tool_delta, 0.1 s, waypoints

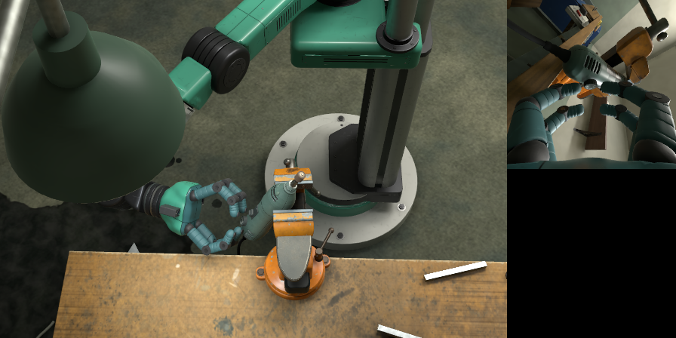R -59 1128 577, 93 -11 -35, 20 -65 73, 25, tips 18 -21 131, 18 20 131, -18 19 131, -18 -19 131. Camera 1180, -3 85 52, 100 3 0

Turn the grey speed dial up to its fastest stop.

R498497498506498509499t500501500i500501500m500500500r500500500
